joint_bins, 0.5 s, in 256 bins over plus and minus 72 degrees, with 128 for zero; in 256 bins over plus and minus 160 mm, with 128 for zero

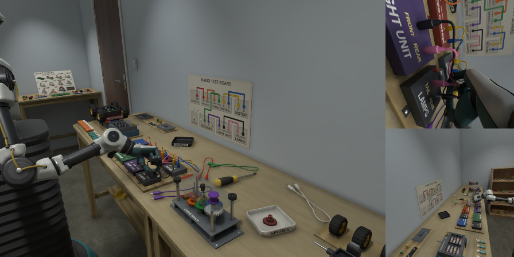R joints -1 32 104 -2 -53 -13, 482 -471 55, 22 -64 -74, 96 28 5, 0, tips 15 35 107, 24 55 108, 7 45 62, -10 44 56, -22 42 50. Torso joints 341. Base. Camera 78 -1322 533, 53 79 -31, 82 -57 -3

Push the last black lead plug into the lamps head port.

128 128 127 128 129 128 0 128 128 128 128 128 128 128 128 128 128 128 128 128 128 128 128 128 128 128
